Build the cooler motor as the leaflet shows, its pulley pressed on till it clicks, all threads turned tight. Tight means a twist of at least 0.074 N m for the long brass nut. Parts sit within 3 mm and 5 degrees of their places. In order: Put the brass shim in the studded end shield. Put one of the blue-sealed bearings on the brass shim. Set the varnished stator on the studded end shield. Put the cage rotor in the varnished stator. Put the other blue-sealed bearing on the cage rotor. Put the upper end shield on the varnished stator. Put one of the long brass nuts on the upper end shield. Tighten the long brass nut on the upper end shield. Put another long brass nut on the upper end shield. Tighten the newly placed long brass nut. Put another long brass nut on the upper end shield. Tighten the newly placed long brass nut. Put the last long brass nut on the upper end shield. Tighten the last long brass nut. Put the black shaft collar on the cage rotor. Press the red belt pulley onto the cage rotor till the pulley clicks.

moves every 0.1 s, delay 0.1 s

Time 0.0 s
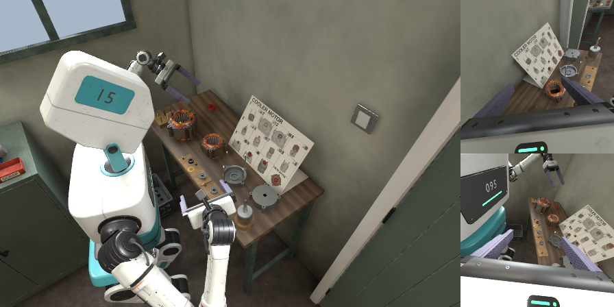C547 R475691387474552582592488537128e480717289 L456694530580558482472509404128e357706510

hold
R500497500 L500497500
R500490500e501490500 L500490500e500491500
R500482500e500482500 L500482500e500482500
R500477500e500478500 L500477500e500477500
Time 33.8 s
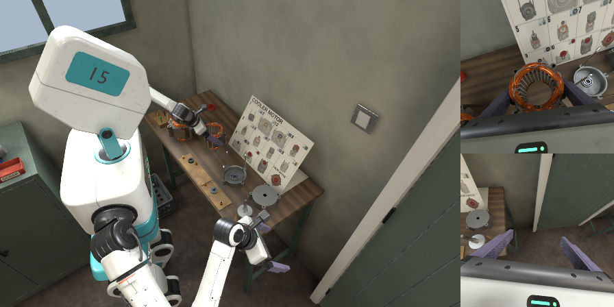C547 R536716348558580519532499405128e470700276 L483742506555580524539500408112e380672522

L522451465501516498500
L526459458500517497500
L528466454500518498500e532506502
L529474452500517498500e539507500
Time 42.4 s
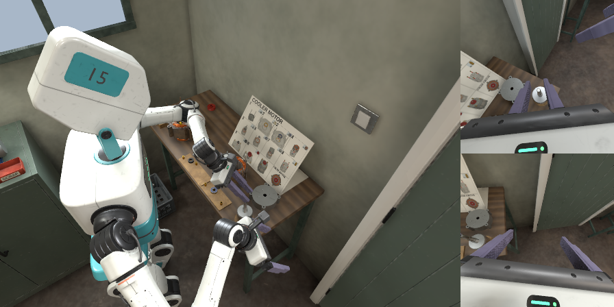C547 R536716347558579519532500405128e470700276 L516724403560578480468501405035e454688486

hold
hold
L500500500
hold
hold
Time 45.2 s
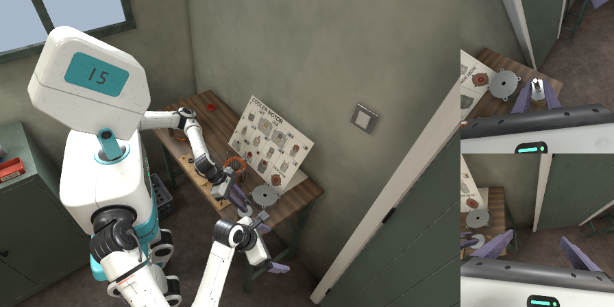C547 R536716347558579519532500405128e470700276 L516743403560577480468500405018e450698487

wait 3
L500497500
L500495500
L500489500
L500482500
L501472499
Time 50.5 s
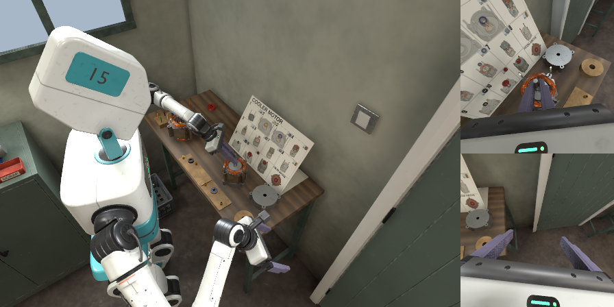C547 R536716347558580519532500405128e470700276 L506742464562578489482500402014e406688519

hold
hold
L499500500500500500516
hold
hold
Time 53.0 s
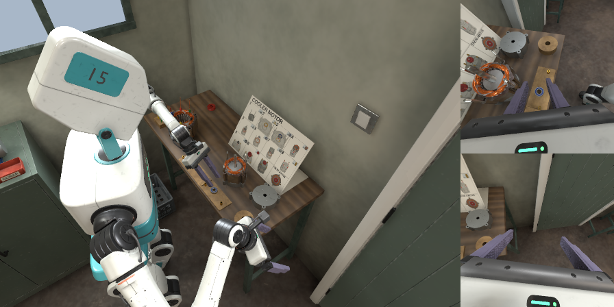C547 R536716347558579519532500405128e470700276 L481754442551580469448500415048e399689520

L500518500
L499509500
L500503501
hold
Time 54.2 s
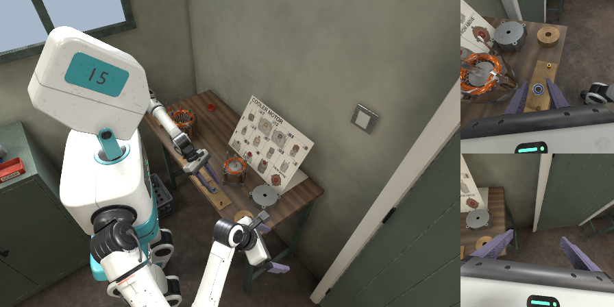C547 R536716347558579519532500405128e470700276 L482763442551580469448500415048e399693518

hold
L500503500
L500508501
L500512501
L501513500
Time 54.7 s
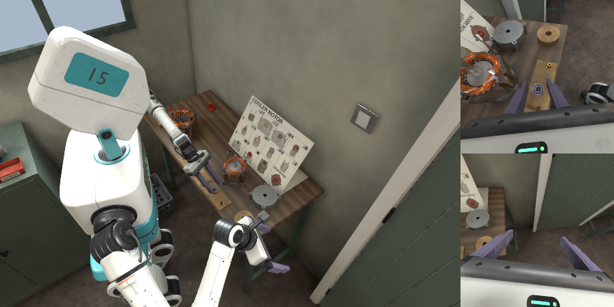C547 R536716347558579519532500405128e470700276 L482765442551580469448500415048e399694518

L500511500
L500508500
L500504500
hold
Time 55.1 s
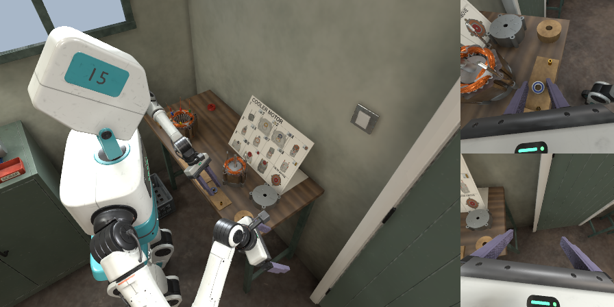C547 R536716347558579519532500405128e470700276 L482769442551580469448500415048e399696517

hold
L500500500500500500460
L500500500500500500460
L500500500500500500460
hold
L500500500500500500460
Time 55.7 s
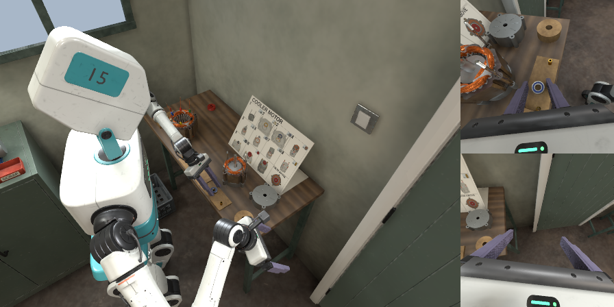C547 R536716347558579519532500405128e470700276 L482770442551580469448500415040e399696517

hold
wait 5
L500493500
L500485500500499500500
L500473500500497500500
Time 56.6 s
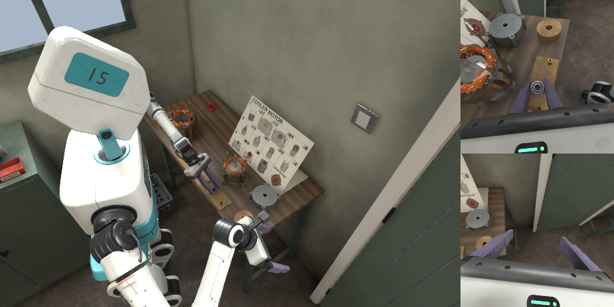C547 R536716347558579519532500405128e470700276 L482770442551580469448500415033e399695517

L501462501500495500500
L502454502500493500500
L504451504500492500500e507484504
L510452509500491500500e510482504
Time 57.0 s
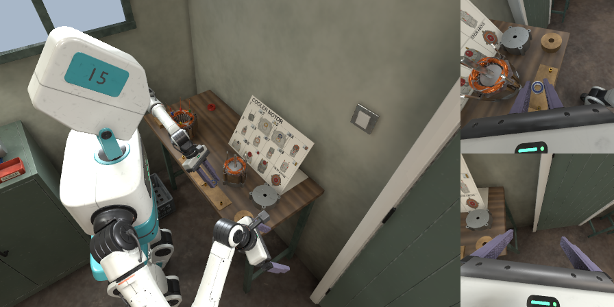C547 R536716347558579519532500405128e470700276 L482753442553580472454500411033e399691519

L517454515500491500500
L524459521500491500500
L529465525500491500500
L533470527500491500500
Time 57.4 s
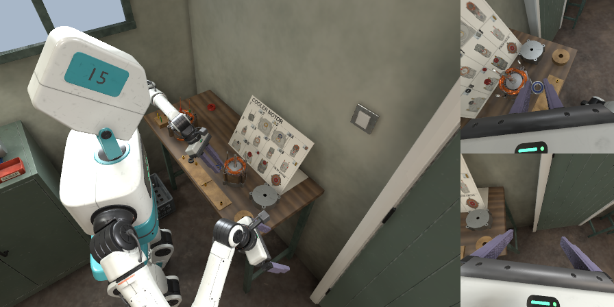C547 R536716347558579519532500405128e470700276 L489733449556580480466500406033e404684520

L534474528500491500500
L530481526500493499500
L524488521501495499500
L515500513501496499500
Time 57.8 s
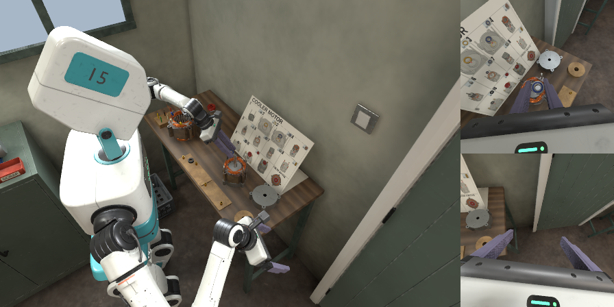C547 R536716347558579519532500405128e470700276 L503722460558580487478499402033e409681520

L507509505
L502513502500499500500
L500510501
hold
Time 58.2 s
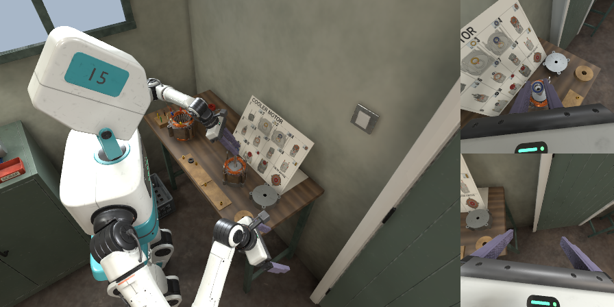C547 R536716347558579519532500405128e470700276 L507724464559580489482500402033e411682519

L499502499
L500500500
hold
hold
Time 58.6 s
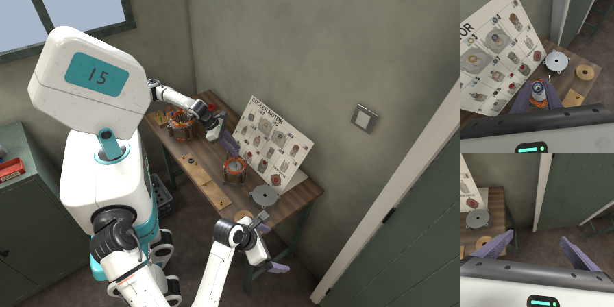C547 R536716347558579519532500405128e470700276 L507726464559580489482500402033e411683519

hold
L500506500
L499512500
L499518500
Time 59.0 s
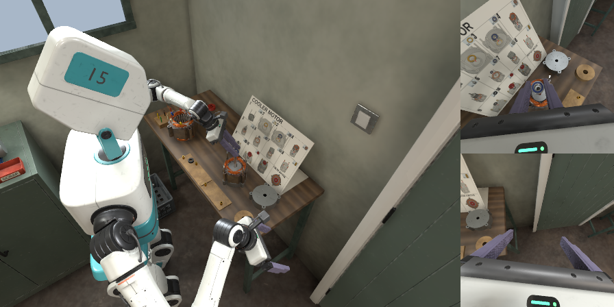C547 R536716347558579519532500405128e470700276 L507728464559580489482500402033e411683519

L499523500
L500524500500500499500
L500523500e497505499
L500519501
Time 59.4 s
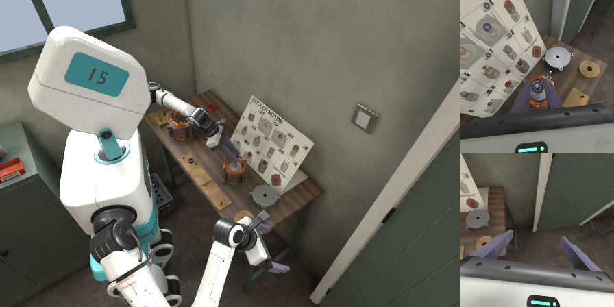C547 R536716347558579519532500405128e470700276 L507736464559580489482500402033e409687519

L499516501
L498519501
L499520501
hold
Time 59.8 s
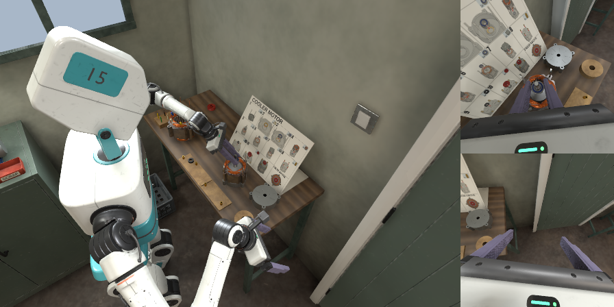C547 R536716347558579519532500405128e470700275 L507741464561579489482501402033e408688519

hold
hold
L499507500
L500504500
L500502500
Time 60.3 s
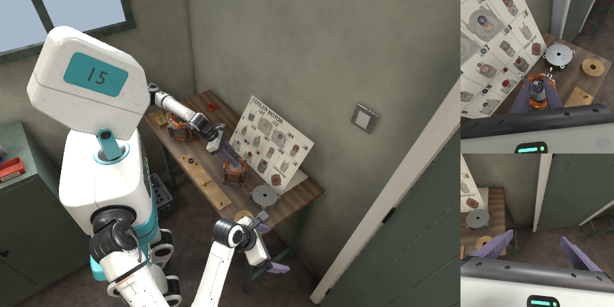C547 R536716347558579519532500405128e470700276 L507742464560579489482501402033e408688518

L500500500
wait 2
L500501500
L500502500
L500504500
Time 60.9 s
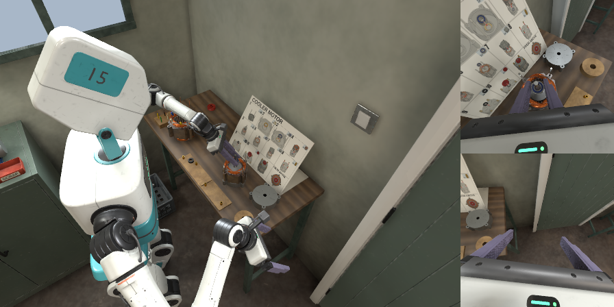C547 R536716347558579519532500405128e470700276 L507742464559580489482500402033e409688518

L500506500
L500507500
L500508501
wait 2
L499512501500500503500
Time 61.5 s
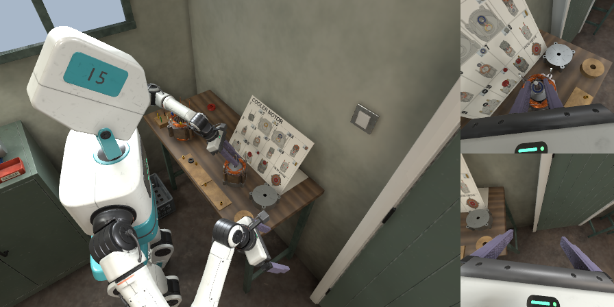C547 R536716347558579519532500405128e470700276 L507742464560579489482500402033e408688518

L498514501
L498516501500500504500
L498516501
L498515501
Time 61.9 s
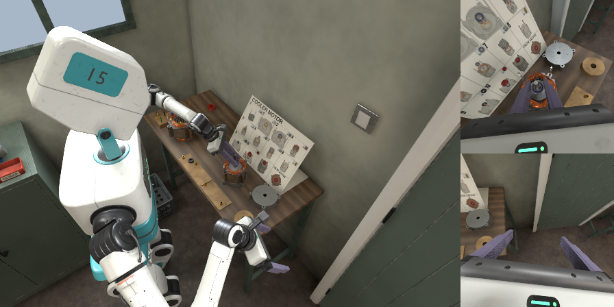C547 R536716347558579519532500405128e470700276 L507744464559580489482500402033e409689518

L498515501501499503500
L498516501
L498515501500500503500
hold
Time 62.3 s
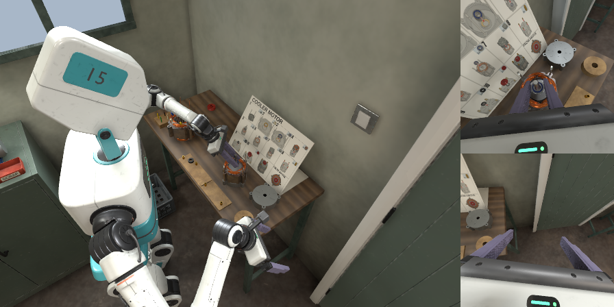C547 R536716347558579519532500405128e470700276 L507745464558580490482501402034e409689518

hold
L498511501500500502500
L498509500500500500500
L499504500
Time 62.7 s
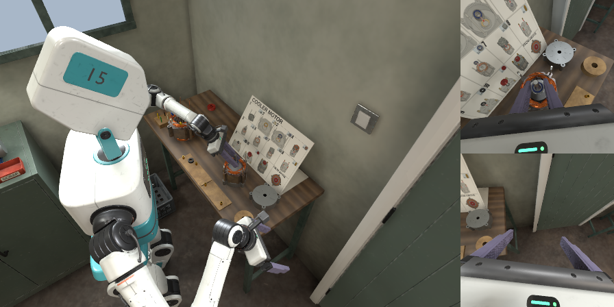C547 R536716347558579519532500405128e470700276 L507745464559580490482500402033e409689518

L499501501500500501513
L499500501
hold
hold
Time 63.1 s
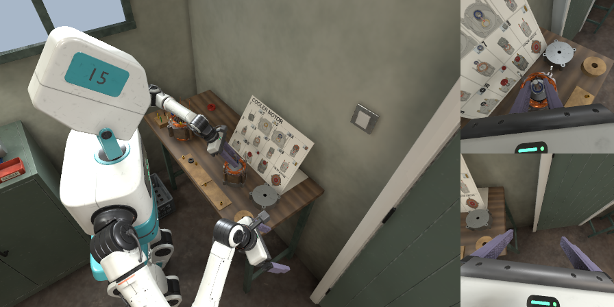C547 R536716347558579519532500405128e470700276 L507745464559580490482500402033e408689518

hold
L500499500
L500498500
L500493499
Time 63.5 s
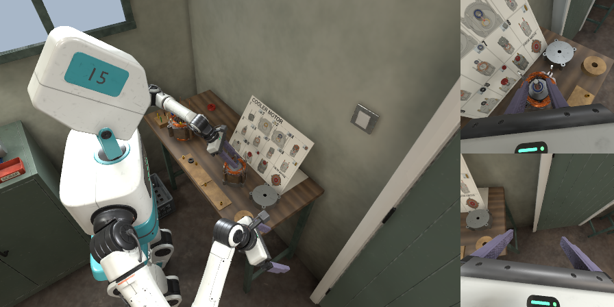C547 R536716347558579519532500405128e470700276 L507745464559580490482500402046e408689518

L501485500500499500500
L502472499500494500500
L505462496500490499500e517492498
L513463489500487499500e532495492
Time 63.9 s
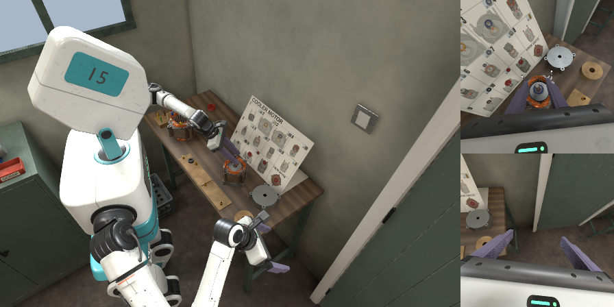C547 R536716347558579519532500405128e470700276 L507735464560580493488500401046e410688518

L521473481500486499500
L528491474500484499500
L532509470500482499500
L532521470500481498500
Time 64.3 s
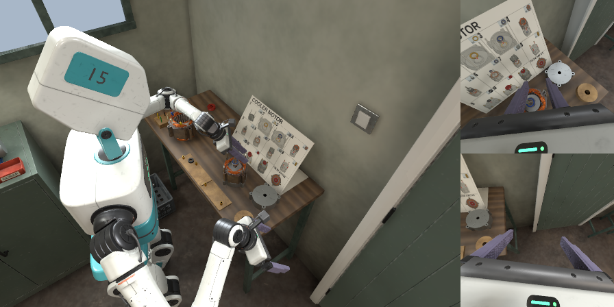C547 R536716347558579519532500405128e470700276 L515726457561579504507500400046e428688511

L531528471501481498500
L529533472501482498500e537516452
L527536473501482498500e534505453
L525536475501483498500e532494455
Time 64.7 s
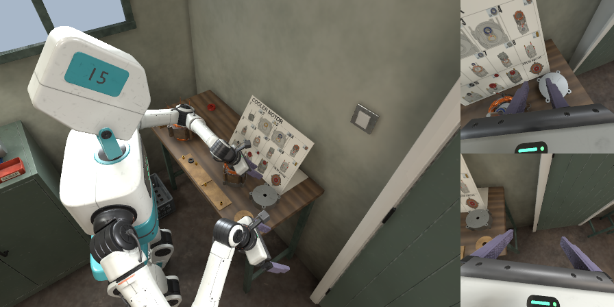C547 R536716347558579519532499405128e470700276 L529737444559578522535500406046e448696490

L524535477500485498540e529489455
L517533484500489499540e520491464
L510529491500492499540e511497474
L505522497499496500540e505499487
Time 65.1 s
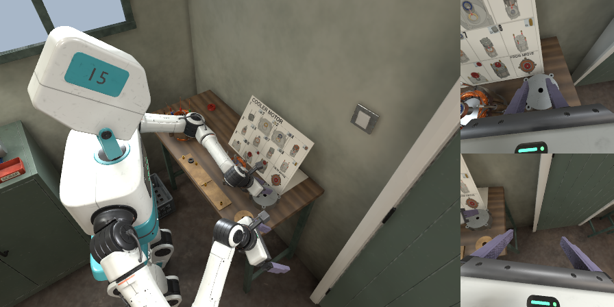C547 R536716347558579519532500405128e470700276 L539753434553576537557501418046e460693471

L502514499499499500540e501500496
L500506500500501500540
L499503500500501500540
L500501501500500500529
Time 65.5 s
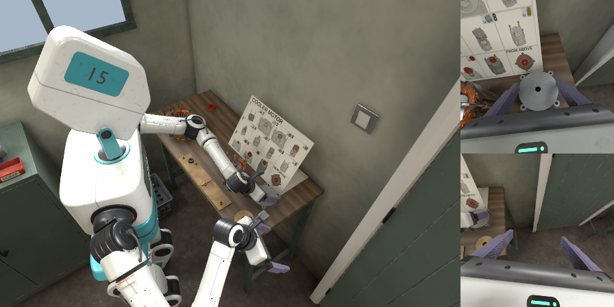C547 R536716347558579519532500405128e470700276 L540759433553576538558500419110e462692467

hold
L500500500
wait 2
L500506500
L500513500
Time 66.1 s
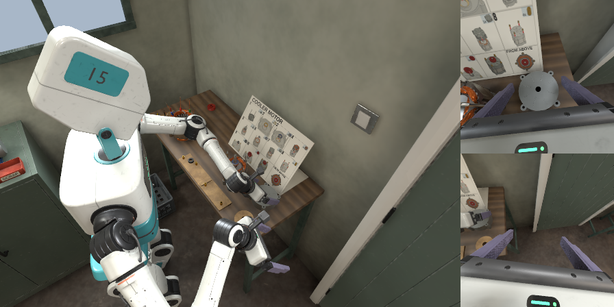C547 R536716347558579519532500405128e470700276 L540759433553576538558500419128e462693467

L500521500e499506496
L500525500e501502494
L500521500e501501495
L500513500
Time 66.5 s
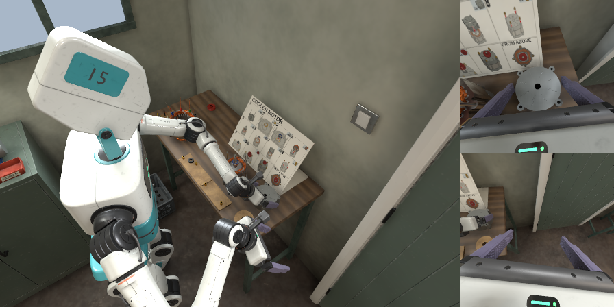C547 R536716347558579519532500405128e470700276 L540767433552576538558500419128e461695465

L499507500
hold
L500500500
L500500500500500500460
